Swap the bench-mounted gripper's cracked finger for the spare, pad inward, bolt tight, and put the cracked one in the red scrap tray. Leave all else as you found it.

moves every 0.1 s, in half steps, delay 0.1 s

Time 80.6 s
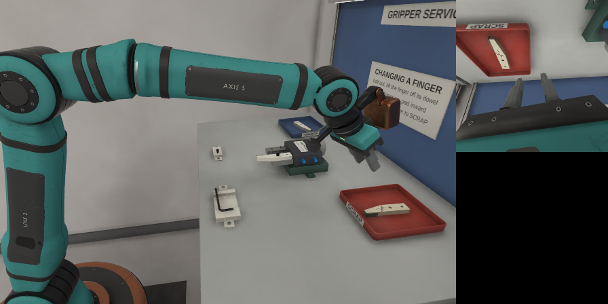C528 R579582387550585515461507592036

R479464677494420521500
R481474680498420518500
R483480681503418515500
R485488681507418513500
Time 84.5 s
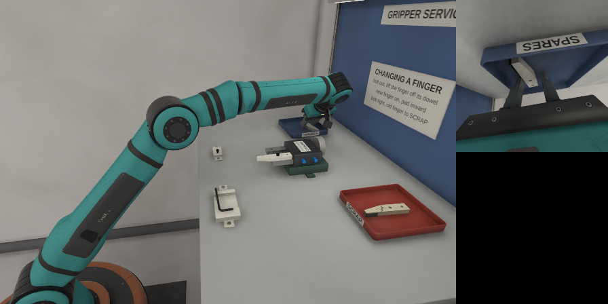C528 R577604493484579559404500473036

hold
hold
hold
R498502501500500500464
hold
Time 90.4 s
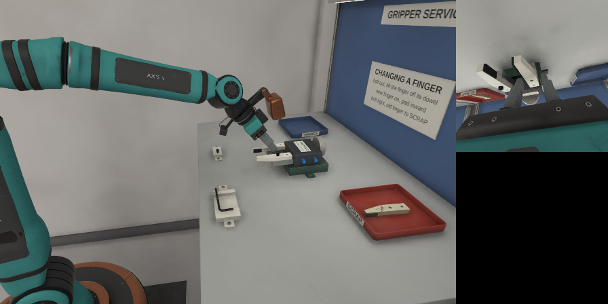C528 R530592427561579506490501599036

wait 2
R490490499
R480480498500498502500
R468470499496492504500
R460470502487484507500
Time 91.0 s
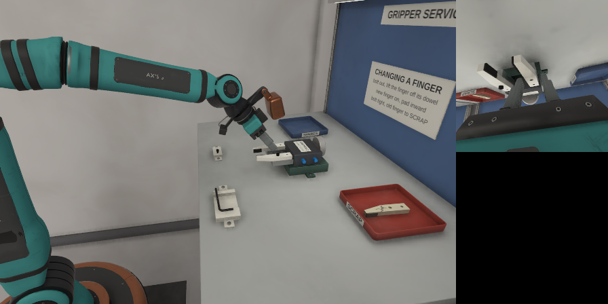C528 R529591427561579506489501599036

R451476508477468509500
R441482516466454515500
R431490522458436521500
R423496526452422527500
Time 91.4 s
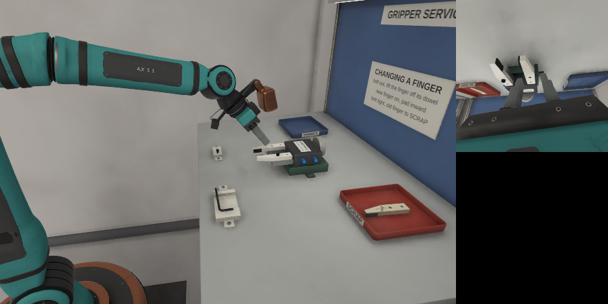C528 R521587429555583505471513595036

R420502529451412529500
R420506530452406530500
R422510529457404531500
R422512531461402532500
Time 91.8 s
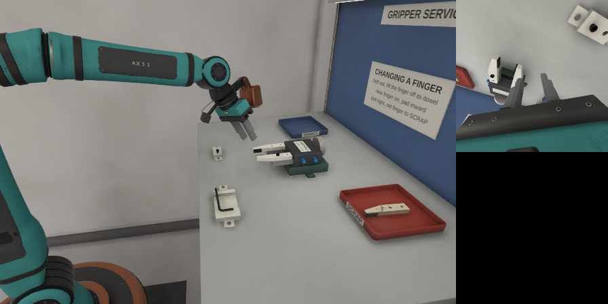C528 R509587433540592504429528565036

R424516529466400534500
R423520529470398533500
R426524530476398532500
R428528529480400533500
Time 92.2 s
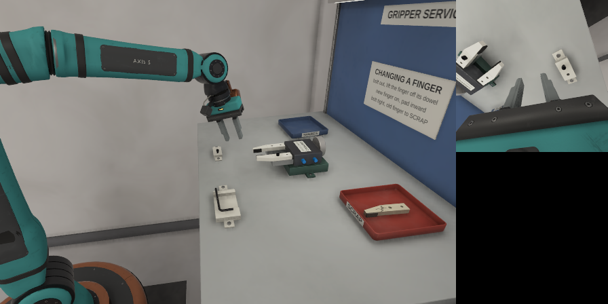C528 R497589438521598502403521512036

R437532525485410531500
R446534523491422527500
R460536515495442521500
R473534510499462515500
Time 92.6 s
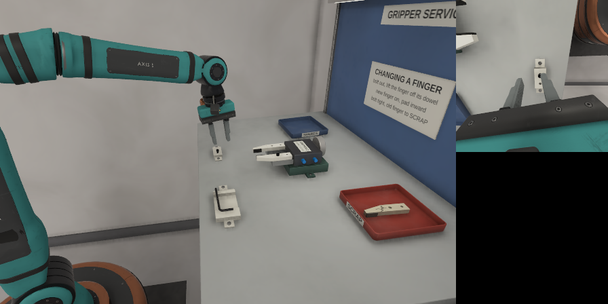C528 R487594442505600500407505463036

R485526504499480508500
R493514501500492504500
R496506500
hold
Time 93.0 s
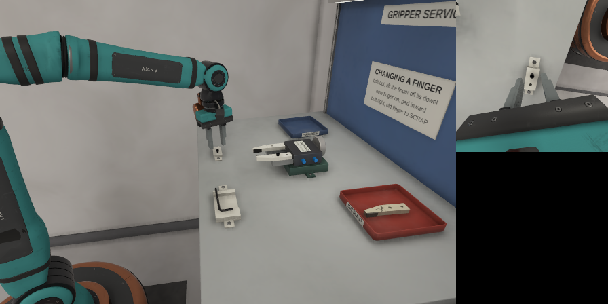C528 R485598443500600500413500451036

hold
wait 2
R498510499500500500480
R500520500
R500528500
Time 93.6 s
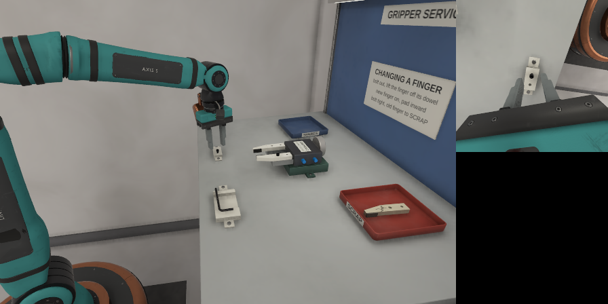C528 R484598443500600500412500452018

R500528500
R498520499
hold
hold
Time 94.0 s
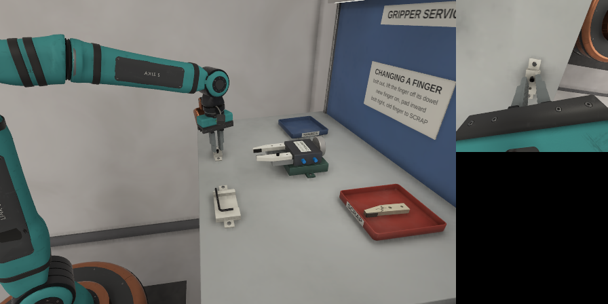C528 R485602443500600500412500452016

hold
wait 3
R499500497500500500484
hold
hold
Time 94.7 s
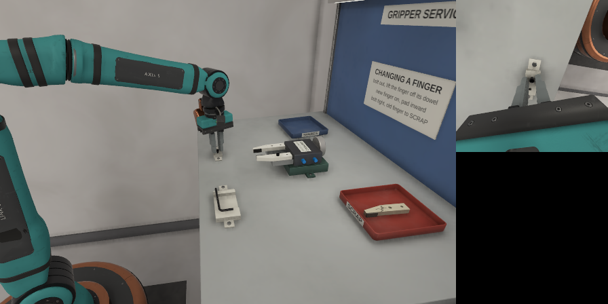C528 R485602443500600500412500452009

hold
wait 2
R498488499
R500472500500498500500
R509452496500492500500
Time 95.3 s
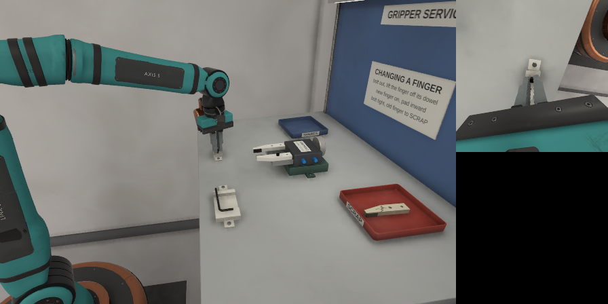C528 R485601443500600500413500451009

R522438489500482500500
R551426479501462498500
R582422468500440500500
R613426458500418500500
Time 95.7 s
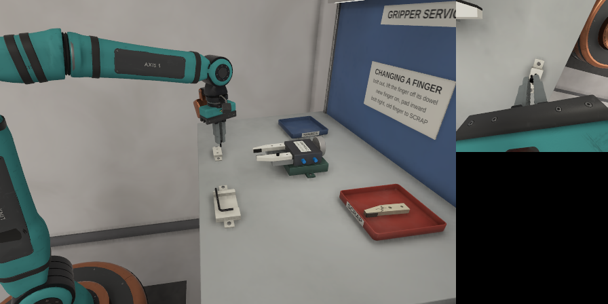C528 R491590441500600500422500437009

R633436450500404500500
R640450446499398499500
R641464445499398498500
R627482450499406498500
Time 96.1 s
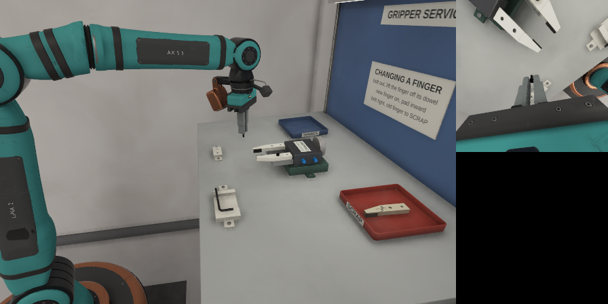C528 R513580433499600501465500406009

R607500456499420498500
R577518469500442498500
R548528481500462498500
R524532489
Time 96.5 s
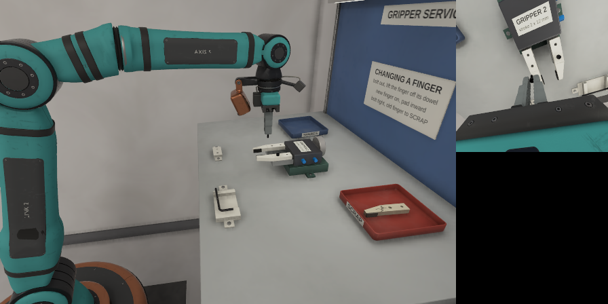C528 R528582427499600500502500400009

R508530496
hold
R498510500
hold
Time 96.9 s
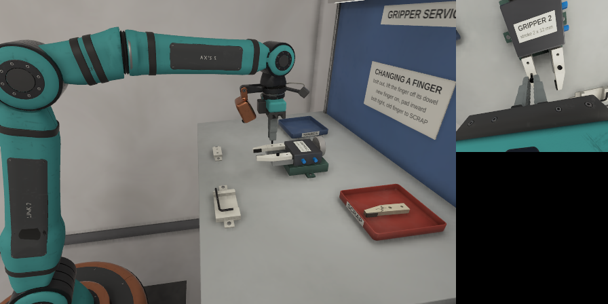C528 R529585427500600500506500400009

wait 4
R498508500
R498514502
R498520502
R498522502
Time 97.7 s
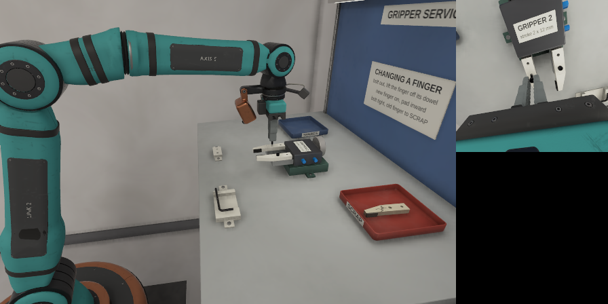C528 R529587427500600500506500400009

R498522500
R496520500
R496514500
hold
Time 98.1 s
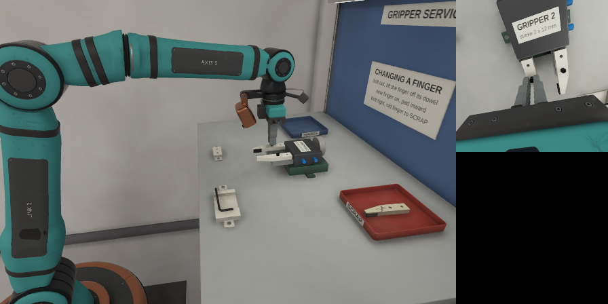C528 R529590427500600500506500400009

hold
hold
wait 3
R498502500500514500500
R500502500500536500500
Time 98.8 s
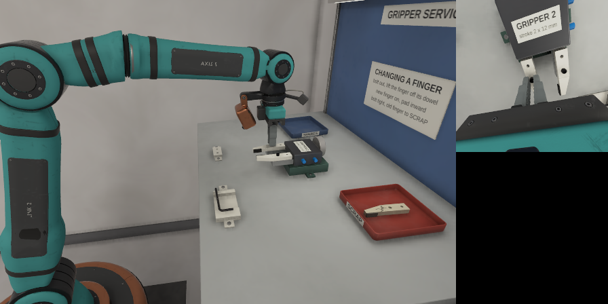C528 R529590427500600500505500400009

R500502500500574500500
R500502500500610500500
R500504500500634500500
R499504498500646500500
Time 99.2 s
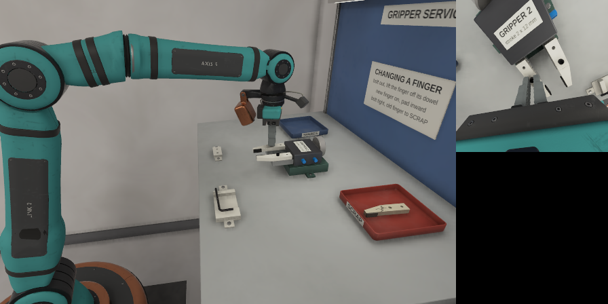C528 R529590427500600500456500410009

R499504498500650500500
R499504498500652500500
R498504499500652500500
R498504499498652499500
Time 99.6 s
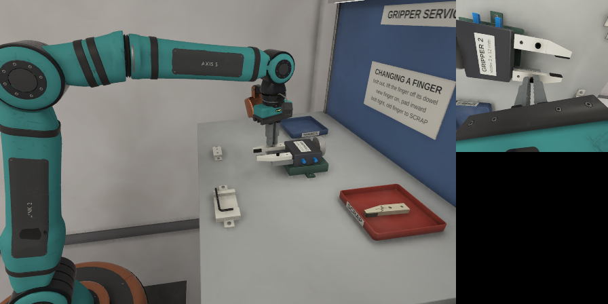C528 R529590427499600500404500472009

R498504499498652499500
R498504498498652500500
R498504498500650500500
R497504499499650498500
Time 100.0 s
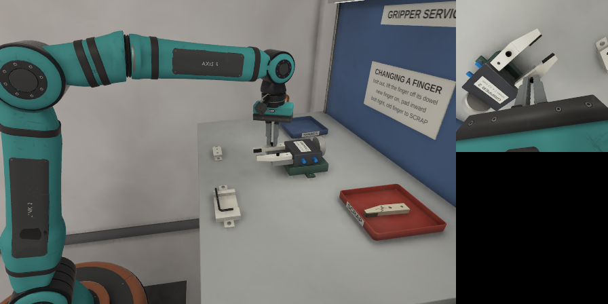C528 R529590427499600500415499552009

R496504498499650498500
R496504498499652499500
R497504498500652500500
R496504498500652500500
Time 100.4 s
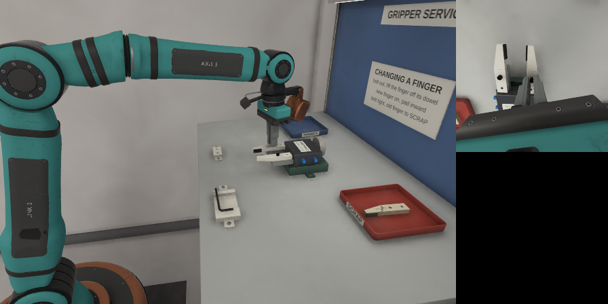C528 R529590427500600500481500598009

R496504499500652502500
R496504500500652502500
R496504499499650502500
R497504499498650501500
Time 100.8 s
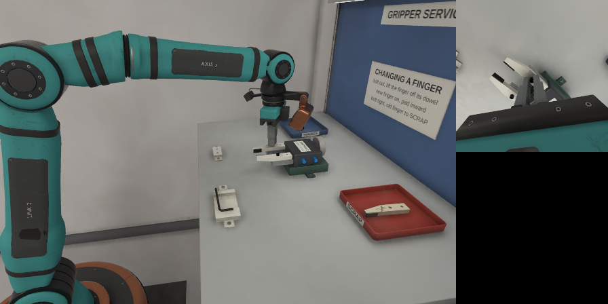C528 R529590427500600501560499580009

R497504500498650501500
R497504500500652500500
R497504501500652500500
R497504501500652500500
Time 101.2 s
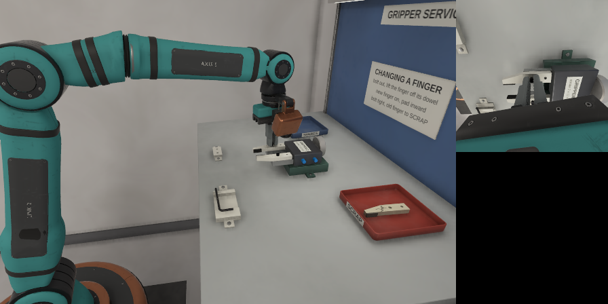C528 R529590427501600500600499509009

R498504500500652502500
R498504500500644502500
R498504501501604502500
R498504501500560500500
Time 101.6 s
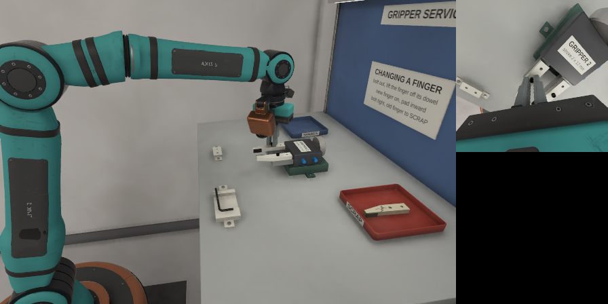C528 R529590427500600500577500436009

hold
hold
hold
hold
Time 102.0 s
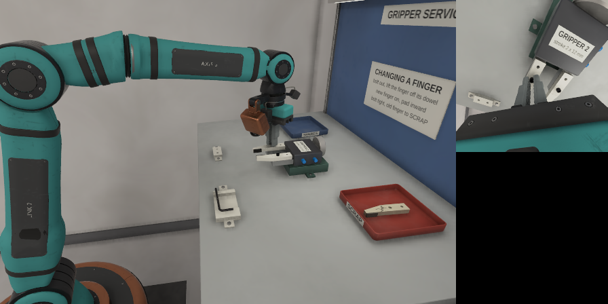C528 R529590427500600500570500428009

R499504501500484500510
R499504501500464500506
R497502500500424500500
R497498500501390499500
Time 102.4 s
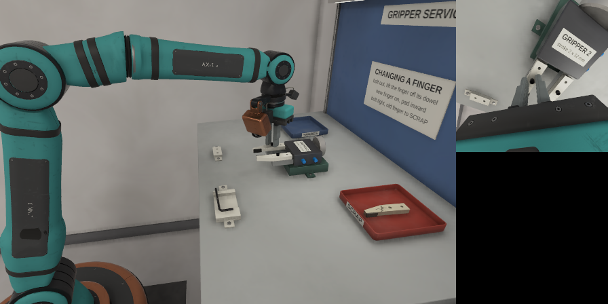C528 R529591427500600500581500441015

R497498500502364499500
R497500499502354499500
R498500499500350500500
R498500498500350500500
